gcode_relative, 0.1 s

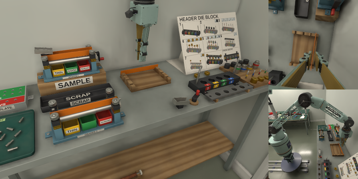R 984 -173 106, -1 0 -100, 100 -1 -1, 15. Base. Camera 235 219 472, 75 -36 -56, -42 -91 3

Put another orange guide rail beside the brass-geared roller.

G4 P0
